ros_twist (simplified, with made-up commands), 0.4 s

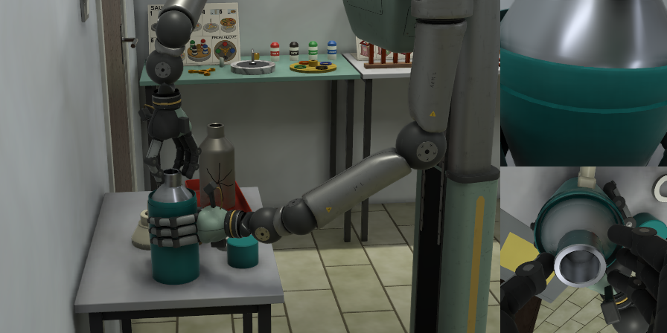R 569 10 238, -2 -1 -100, -85 -53 3, 53, tips 0 -34 145, 23 29 146, 0 37 147, -23 29 146. L 582 2 125, 81 -58 -9, -58 -81 0, 92, tips 0 56 145, 23 -53 147, 0 -54 147, -23 -55 146. Base. Camera 838 1660 801, -25 -92 -31, -96 26 -2

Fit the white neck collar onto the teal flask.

right_twist: {linear: {x: 0.002, y: -0.045, z: 0.070}, angular: {x: 0.00, y: 0.00, z: 0.00}}
right_gripper: {position: 0.082}
right_thumb: {thumb_x: 0.000, thumb_y: -0.022, thumb_z: 0.001}
right_index: {index_x: 0.000, index_y: 0.023, index_z: 0.000}
right_middle: {middle_x: 0.000, middle_y: 0.022, middle_z: 0.001}
right_ring: {ring_x: 0.000, ring_y: 0.022, ring_z: 0.001}
left_twist: {linear: {x: 0.000, y: 0.001, z: 0.000}, angular: {x: 0.00, y: 0.00, z: 0.00}}
left_gripper: {position: 0.078}
left_thumb: {thumb_x: 0.000, thumb_y: 0.000, thumb_z: 0.000}
left_index: {index_x: 0.000, index_y: 0.000, index_z: 0.000}
left_middle: {middle_x: 0.000, middle_y: 0.000, middle_z: 0.000}
left_ring: {ring_x: 0.000, ring_y: 0.000, ring_z: 0.000}
cmd_vel: {linear: {x: 0.000, y: 0.000}, angular: {z: 0.000}}
